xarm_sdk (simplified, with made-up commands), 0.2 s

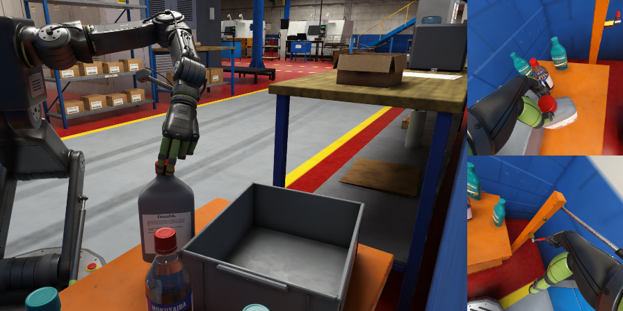R 420 76 1014, 0 0 -100, 100 0 0, 96, tips 15 -12 123, 21 106 124, 4 106 125, -13 107 122, -28 104 102. L 376 505 824, -1 -26 -97, -100 1 1, 33, tips 14 -23 124, 24 -71 125, 6 -71 126, -10 -42 57, -22 -42 51. Camera 1094 527 1094, -93 17 -33, 18 98 0
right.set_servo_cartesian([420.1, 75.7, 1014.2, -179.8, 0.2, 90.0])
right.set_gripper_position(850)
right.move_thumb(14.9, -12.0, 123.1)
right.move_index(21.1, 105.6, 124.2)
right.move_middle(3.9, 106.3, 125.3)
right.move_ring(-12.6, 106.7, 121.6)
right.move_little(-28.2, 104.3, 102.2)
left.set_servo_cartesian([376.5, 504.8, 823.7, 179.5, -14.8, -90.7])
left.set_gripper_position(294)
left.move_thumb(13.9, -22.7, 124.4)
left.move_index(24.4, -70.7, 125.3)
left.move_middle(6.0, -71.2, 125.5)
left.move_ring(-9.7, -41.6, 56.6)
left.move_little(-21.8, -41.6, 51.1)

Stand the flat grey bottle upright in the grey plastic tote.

right.set_servo_cartesian([419.6, 74.4, 1014.5, -179.9, 0.1, 90.0])
left.set_servo_cartesian([377.3, 505.5, 883.4, 179.7, -14.9, -90.7])
left.set_gripper_position(161)
left.move_thumb(18.5, -61.9, 107.4)
left.move_index(20.8, -49.1, 118.2)
left.move_middle(5.7, -50.0, 116.4)
left.move_ring(-10.7, -42.6, 55.6)
left.move_little(-21.5, -41.4, 50.9)
